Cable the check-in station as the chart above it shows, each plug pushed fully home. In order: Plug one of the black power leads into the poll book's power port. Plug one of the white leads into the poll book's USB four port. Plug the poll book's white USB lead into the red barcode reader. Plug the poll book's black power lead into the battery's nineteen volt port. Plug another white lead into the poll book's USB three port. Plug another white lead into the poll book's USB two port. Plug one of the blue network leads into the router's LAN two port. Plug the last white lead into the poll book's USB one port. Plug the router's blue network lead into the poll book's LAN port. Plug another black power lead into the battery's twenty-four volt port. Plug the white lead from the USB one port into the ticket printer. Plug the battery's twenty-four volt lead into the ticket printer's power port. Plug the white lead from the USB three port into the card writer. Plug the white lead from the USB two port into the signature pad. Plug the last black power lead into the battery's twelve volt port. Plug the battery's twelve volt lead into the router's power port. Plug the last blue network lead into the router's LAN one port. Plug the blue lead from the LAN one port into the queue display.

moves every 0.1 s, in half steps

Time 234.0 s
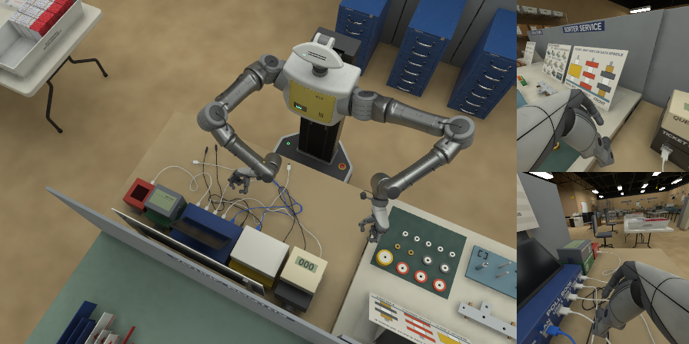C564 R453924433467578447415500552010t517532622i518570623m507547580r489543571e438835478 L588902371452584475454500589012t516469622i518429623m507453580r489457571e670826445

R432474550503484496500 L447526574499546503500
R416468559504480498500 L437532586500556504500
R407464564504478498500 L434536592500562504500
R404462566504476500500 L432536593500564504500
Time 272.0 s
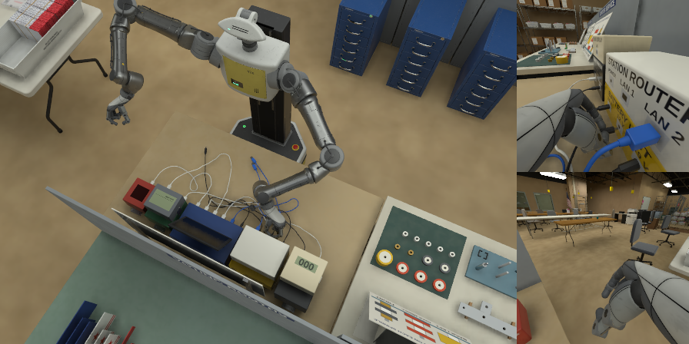C564 R315900512502585447400500496010t517532622i518570623m507547580r489543571e335826621 L493946383474582449411500545000t518460622i519439624m507451567r489453560e560880448

Lt502481491
Lt502481491
Lt502481491
Lt502481491
Lt502481491
Lt502481491
L501498502t502481491
Lt502481491
Lt502481491
Lt502481491
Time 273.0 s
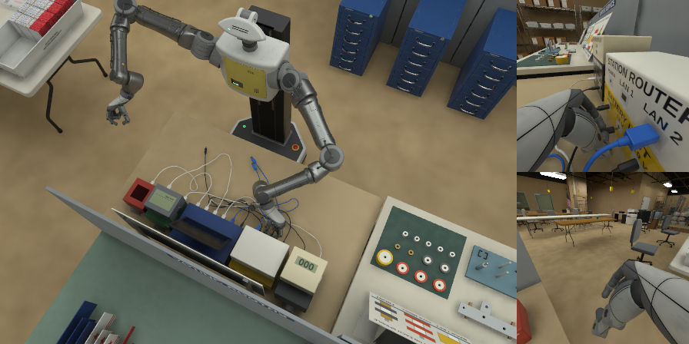C564 R315900512502585447400500496010t517532622i518570623m507547580r489543571e335826621 L493946383474582449411500545000t518460622i519439624m507451567r489453560e560880448

Lt502481491
Lt502481491
L504498500498500501500t502481491
Lt502481491
Lt502481491
L502498499t502481491
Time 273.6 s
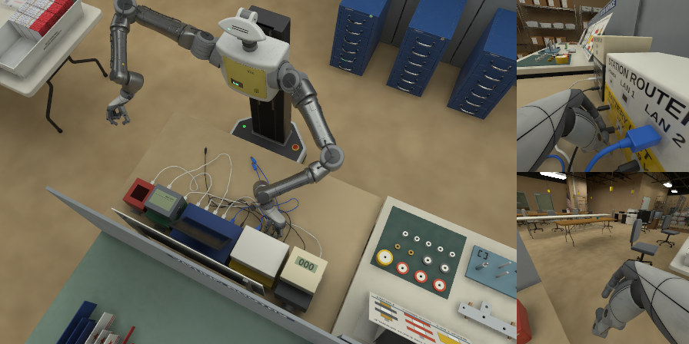C564 R315900512502585447400500496010t517532622i518570623m507547580r489543571e335826621 L493946383474581448411500545000t518460622i519439624m507451567r489453560e560880448

L500498496t502481491
L498498496t502481491
L498498496t502481491
Lt502481492
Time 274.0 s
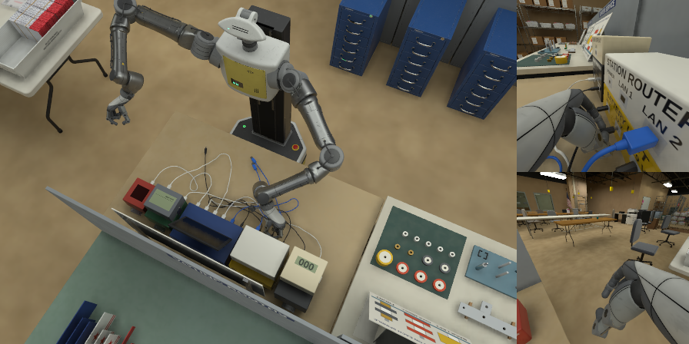C564 R315900512502585447400500496010t517532622i518570623m507547580r489543571e335826621 L493946382474581448411500545000t518460622i519439624m507451567r489453560e560880448

Lt503479490i505521487
Lt503475488i505524484
Lt504472485i506527481
Lt504468482i507530478
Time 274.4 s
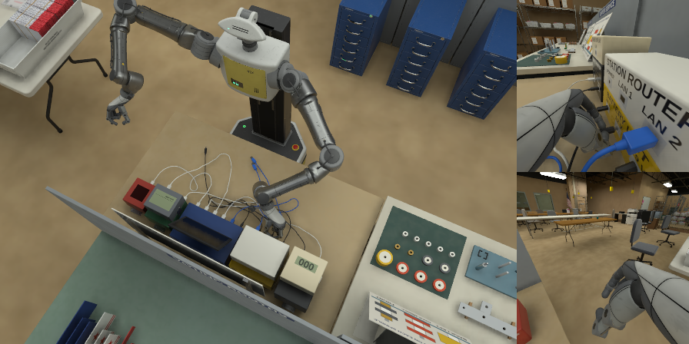C564 R315900512502585447400500496010t517532622i518570623m507547580r489543571e335826621 L493946382474581448411500545000t518460622i519440624m507451567r489453560e560880448

Lt505464477i508534472
Lt506462476i509535471
L499500498t506462476i509535470
L499500494t506463476
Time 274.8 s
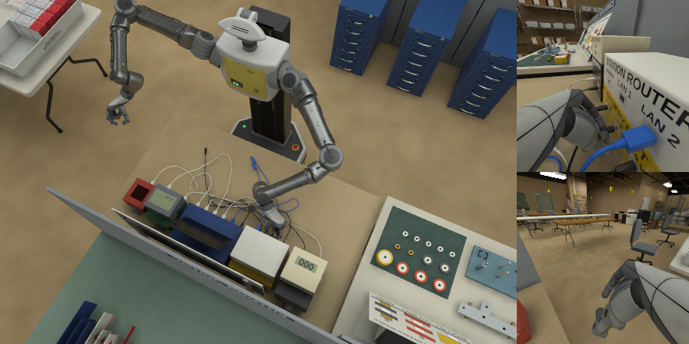C564 R315900512502585447400500496010t517532622i518570623m507547580r489543571e335826621 L492946382474582448411500546000t518459622i519438623m507451567r489453560e559880448

L497500490t506463476
L495500487t505463477i509536471
L493500483t506464477
L492498480t506464477
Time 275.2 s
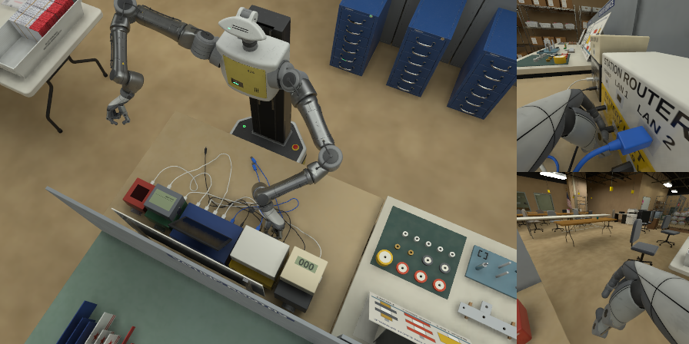C564 R316900513502585447400500496010t517532622i518570623m507547580r489543571e335826621 L492946380474582448411500546000t518459622i519438623m507451567r489453560e558880448

L492498480t506464477
Lt505464477
Lt505464477
Lt505464477
Lt505464477
L497498490t502480491i504521489
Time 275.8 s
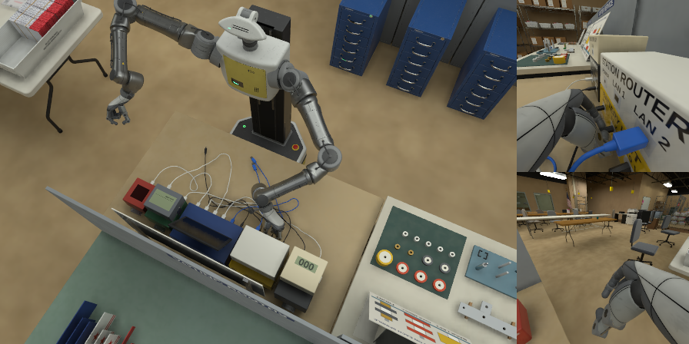C564 R316900513502585447400500496010t517532622i518570623m507547580r489543571e335826621 L491946380474582449411500545000t518459622i519438623m507451567r489453560e557881447

L500498500t500501500i500501500
L502498504i500499500
L500500504t500501500
Li500500499
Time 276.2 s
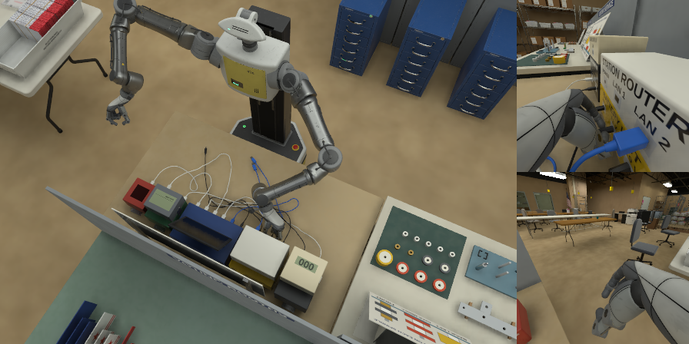C564 R315900512502585447400500496010t517532622i518570623m507547580r489543571e335826621 L491946380474581448411500546001t518461622i519436623m507451567r489453560e558880447

Lt500501500i500500499
L510488511t499505500i499496500m500500501
L524466524t499507500i499495500m500501506r500502505
L536448538500506500500m500502508r500503507
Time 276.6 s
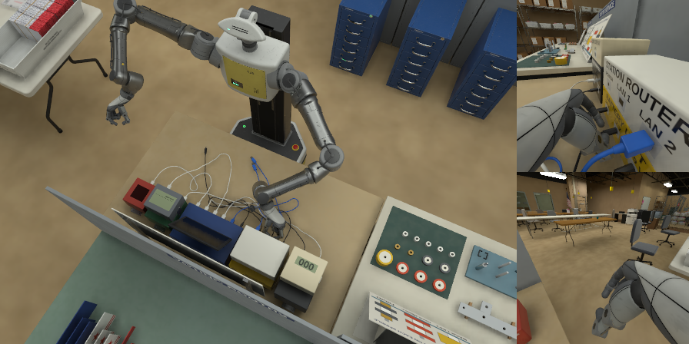C564 R315900512502585447400500496010t517532622i518570623m507547580r489543571e335826621 L493943382474581448411500545007t517465622i518432623m507451569r489454561e561878448

L541446549500514500500m500502508r500503507
L538454559500526500500m500500506r500501506
L524460571499540503500m500500504
L497468581499552503500
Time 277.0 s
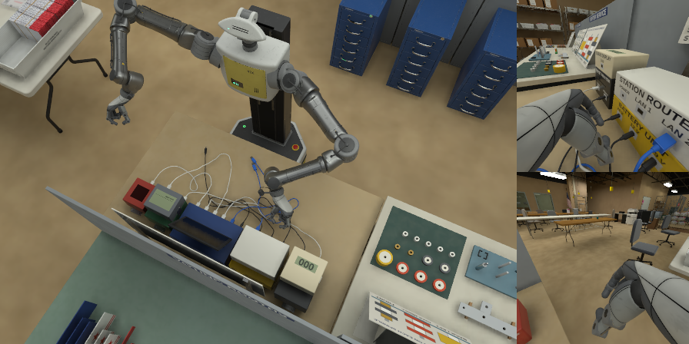C564 R316900512502585447400500496010t517532622i518570623m507547580r489543571e335826621 L500933395464581453421500561010t517468622i518430623m507453578r489457570e577867455

L466478586500558500500m500500502r500500501
L441488585500560500500
L428498578499562503500
L424502576500562504500
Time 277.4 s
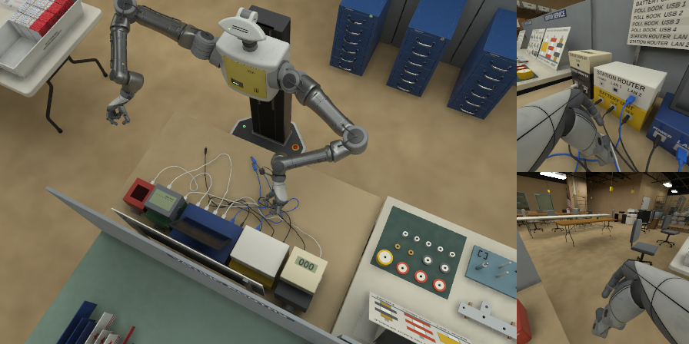C564 R315900512502585447400500496010t517532622i518570623m507547580r489543571e335826621 L488930413448580472453501589010t517468622i518430623m507453580r489457571e584862460

L422502575502562504500
L422500575501562502500
L421498573499562503500
L419500574500562504500e477498482
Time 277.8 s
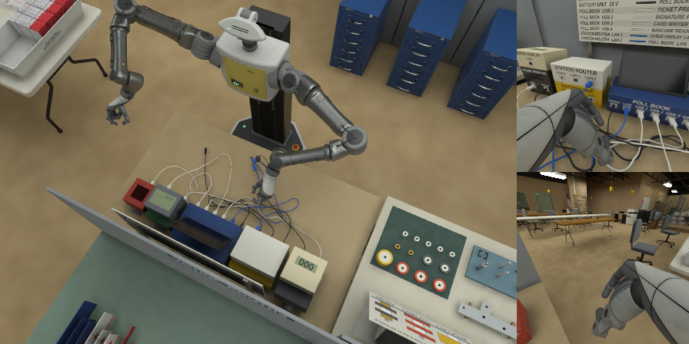C564 R316900512502585447400500496010t517532622i518570623m507547580r489543571e335826621 L471931429440580497496501600010t517468622i518430623m507453580r489457571e582863459

L416500573502562504500
L416500573502562504500
L418498572502562504500
L417500575502562504500
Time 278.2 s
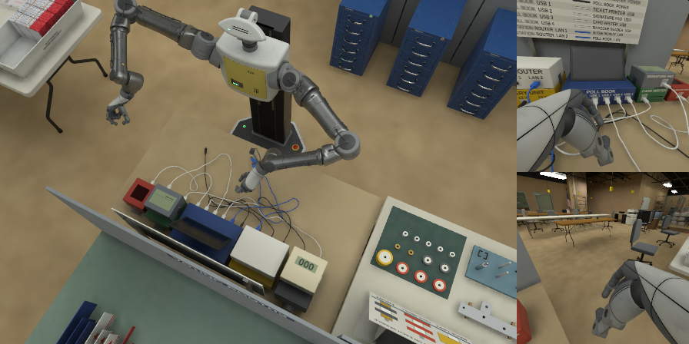C564 R315900512502585447400500496010t517532622i518570623m507547580r489543571e335827621 L453932446444579524540500592010t517468622i518430623m507453580r489457571e573862453

L415500576502562504500e407468451
L424500567501554502500
L441500551501542502500
L455504544501534502500
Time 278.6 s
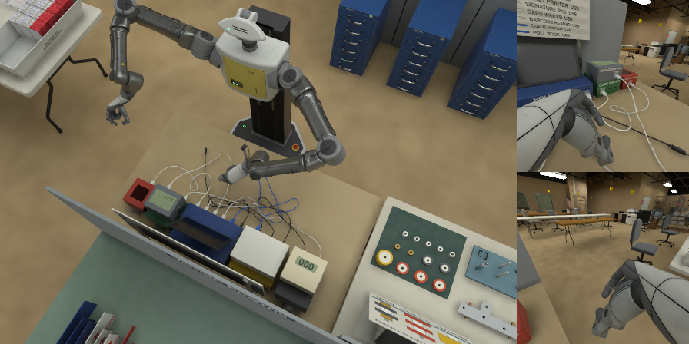C564 R315900512502585447400500496010t517532622i518570623m507547580r489543571e335826621 L438932460457578544571500570010t517468622i518430623m507453580r489457571e555855444

L457506543502532504500
L449510549501536502500e311368488
L441516556500544500500e275368509
L438522566500550500500e275412532
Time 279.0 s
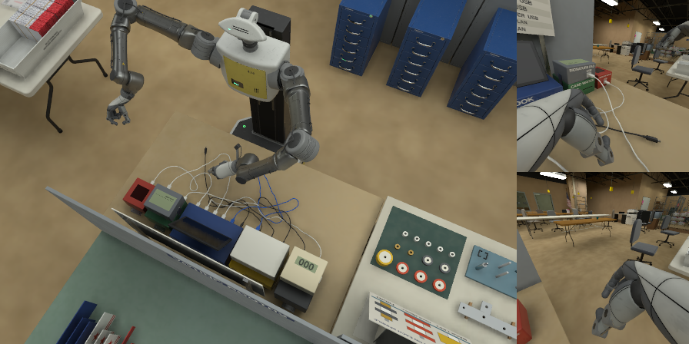C564 R316900512502585447400500496010t517532622i518570623m507547580r489543571e335826621 L427935471469577555588501548010t517468622i518430623m507453580r489457571e520834442

L437532578502556499500e295464544
L441536578499556498500
L449536571499552498500
L456532563500540500500
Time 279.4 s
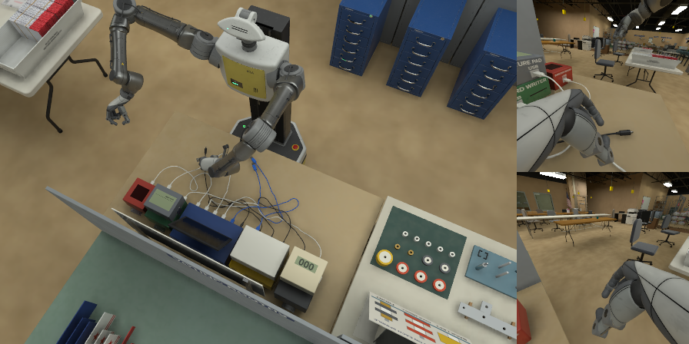C564 R315900512502585447400500496010t517532622i518570623m507547580r489543571e335826621 L415942487494577564600500509010t517468622i518430623m507453580r489457571e483830452

L464528552500522500500
L476522540500510500500
L490510521
hold
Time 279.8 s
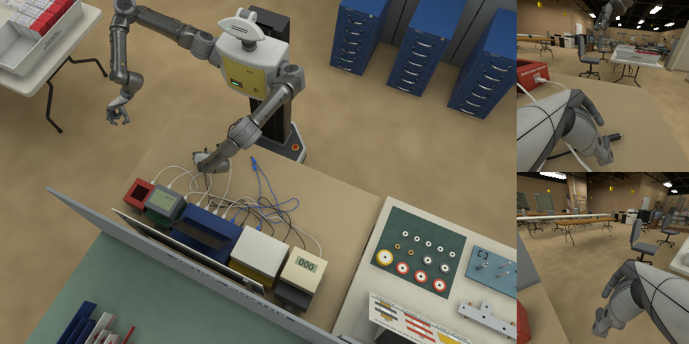C564 R315900512502585447400500496010t517532622i518570623m507547580r489543571e335826621 L410947496502577564600500498010t517468622i518430623m507453580r489457571e473835456

hold
L501498502
L502506508
L502522521501498502500
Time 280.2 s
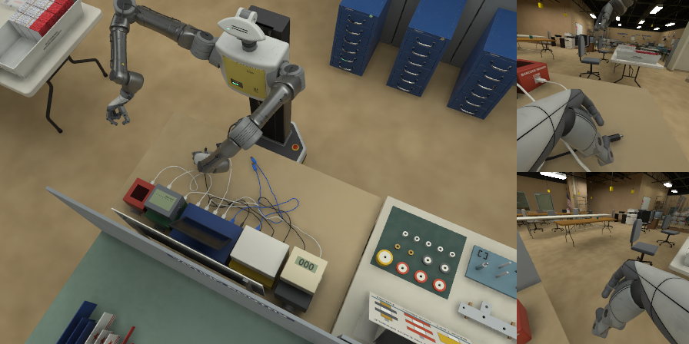C564 R315900512502585447400500496010t517532622i518570623m507547580r489543571e335826621 L410947496501577564600500498010t517468622i518430623m507453580r489457571e473835456

L504534529
L505532522
L504522512
L505510504
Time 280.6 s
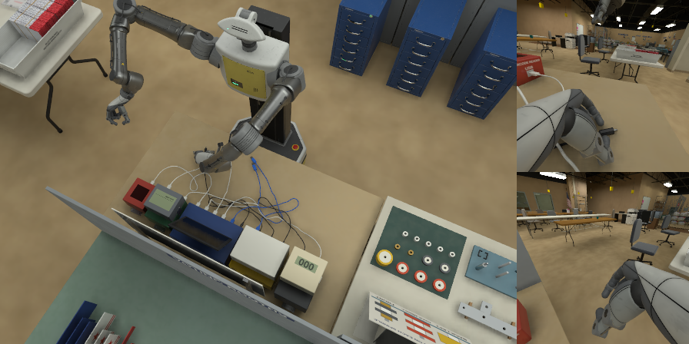C564 R315900512502585447400500496010t517532622i518570623m507547580r489543571e335826621 L410954501501576565600500499010t517468622i518430623m507453580r489457571e473843454

L503502501
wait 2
Li500501501
Lt500500501
Li500501500
L504500500
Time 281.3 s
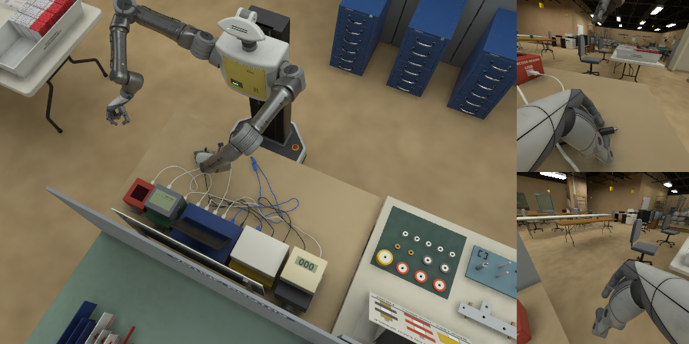C564 R315900512502585447400500496010t517532622i518570623m507547580r489543571e335826621 L410954500500576564600500499009t517467622i518431624m507453580r489457571e473843454

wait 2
L502502499t500499500i500501500
Lt501496500i501504500
Lt501495500i501505500
L501502502i501505500
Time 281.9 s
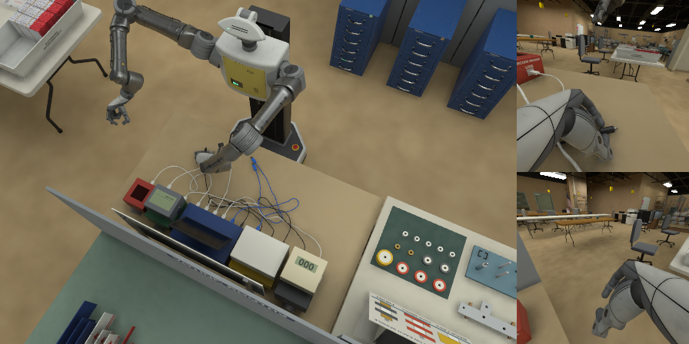C564 R315900512502585447400500496010t517532622i518570623m507547580r489543571e335826621 L410955500501577564600500499004t517464622i519434624m507453580r489457571e473843454

Lt501496500i500505500
Lt501496500i500505500
Lt500499500i500502499
Lt500494498i501506497m500500498r500499498
